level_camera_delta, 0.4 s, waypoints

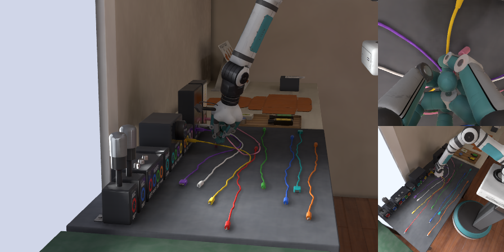R 109 475 1941, -15 94 30, 73 -10 67, 18, tips 0 19 118, 8 -4 147, 5 8 147, 17 -14 97, 23 8 75. Base. Camera 519, 0 21 98, 100 0 0

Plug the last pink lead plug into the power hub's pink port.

R495488527511470506504t500509482i499502499m500498499r495496496l496498518 B500500500
